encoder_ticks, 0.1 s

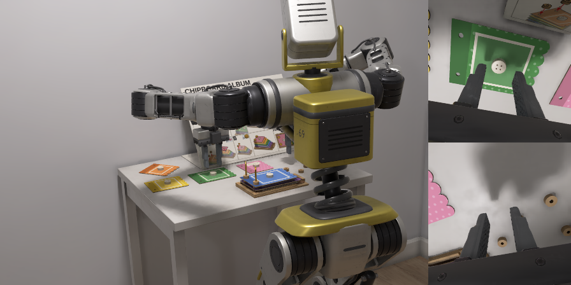R joints 104 32 -120 102 -82 66 -115, 434 -131 57, 0 0 -100, 1 -100 0, 29. L joints 87 37 -99 96 -94 80 -113, 461 154 46, 0 0 -100, 13 -99 0, 36. Torso joints 331. Base. Camera -1269 672 653, 92 -28 -29, -31 -95 -5
3237,2409,683,3212,1116,2799,741,29,3036,2471,925,3137,983,2953,759,36,331,0,0,2048

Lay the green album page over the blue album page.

3237,2409,683,3211,1117,2799,741,29,3026,2472,921,3135,975,2943,758,36,331,0,0,2048
